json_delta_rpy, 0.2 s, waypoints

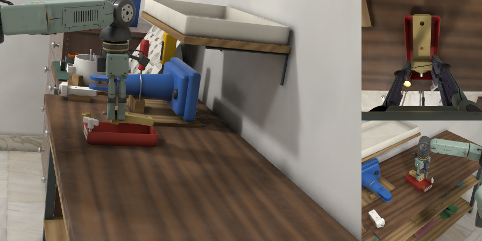R 764 -29 84, 8 1 -100, 14 -99 0, 45. Camera 687 -1440 471, 17 95 -27, 98 -14 13

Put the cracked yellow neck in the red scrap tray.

{"arm": {"position": {"x": 2.5, "y": -0.1, "z": -15.6}, "grip": 0.30}}
